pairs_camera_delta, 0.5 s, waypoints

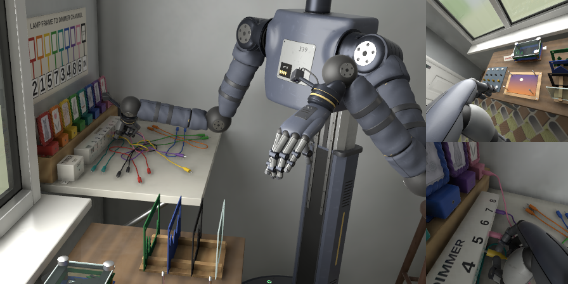R -369 -13 1847, -48 78 40, 23 -32 92, 0, tips 17 35 106, 19 56 108, 7 45 63, -10 43 56, -22 42 51. L 166 49 1029, -5 94 34, 79 -17 59, 96, tips 15 12 123, 21 -106 124, 4 -106 125, -13 -107 122, -28 -104 102. Base. Camera 646, 5 -94 -34

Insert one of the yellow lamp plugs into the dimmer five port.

R: position x=-17 y=-2 z=+0 rotation rx=-0.1 ry=+4.2 rz=+1.6 grip=-1 thumb thumb_x=+4 thumb_y=+18 thumb_z=-10 index index_x=+4 index_y=-17 index_z=-12 middle middle_x=+0 middle_y=+0 middle_z=-1 ring ring_x=+0 ring_y=+0 ring_z=+0 little little_x=+0 little_y=+0 little_z=+0 | L: position x=-1 y=+0 z=+0 | base forward=+0 left=+0 turn_left=-0.1
